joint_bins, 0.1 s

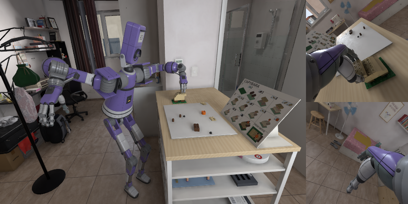R joints 87 142 -53 121 -89 68 -131, 209 -572 266, 0 0 -100, 54 -84 1, 96, tips 15 -12 123, 21 106 124, 4 106 125, -13 107 122. L joints 120 114 -93 113 119 -70 -55, 308 431 108, 0 0 -100, -64 77 0, 57, tips 15 -10 125, 24 -82 125, 6 -82 125, -11 -43 56. Torso joints 438. Base. Camera 915 -783 553, -58 73 -38, 80 60 -6

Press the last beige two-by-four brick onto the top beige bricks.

128 128 128 128 128 128 128 255 128 128 128 128 128 128 128 128 128 128 128 128 127 128 126 128 128 130 127 112 128 128 128 128 128 128 128 128 128 128 128 128 128 128 128 128
